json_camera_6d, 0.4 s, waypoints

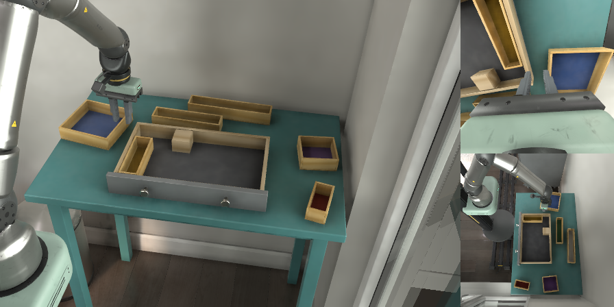R -291 -97 1326, -4 77 64, -97 -19 17, 25. Camera 884, 4 -77 -64
{"arm": {"position": [-0.291, -0.097, 1.326], "rotation": [-0.249, 0.612, -0.751, -0.968, -0.189, 0.166], "gripper": 0.025}}

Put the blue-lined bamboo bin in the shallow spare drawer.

{"arm": {"position": [-0.314, -0.115, 1.370], "rotation": [-0.303, 0.604, -0.737, -0.952, -0.224, 0.208], "gripper": 0.025}}
